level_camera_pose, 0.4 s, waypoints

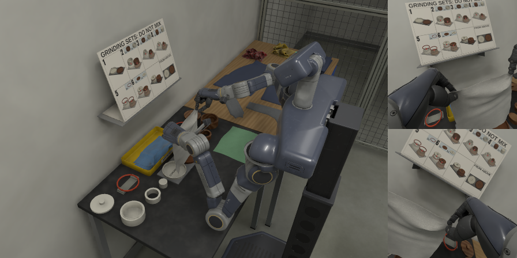R 21 876 1248, -45 89 6, -78 -43 45, 0, tips 15 31 124, 18 46 124, 7 44 67, -10 42 60, -21 41 54. L -76 876 1057, -7 77 63, 79 43 -44, 0, tips 15 -41 125, 16 -53 126, 6 -45 63, -10 -43 56, -22 -42 51. Base. Camera 1170, 0 63 78, 100 -1 0
R505719562455589506422457545000t500500500i500500500m500500500r500500500l500500500 L481719514493577563579543456000t500500500i500500500m500500500r500500500l500500500 B500500500

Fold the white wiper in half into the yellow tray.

R499719566452587508423453544000t501504499i500497499l500500499 L475719518489576564577547457000t501488496i502513495l501501501
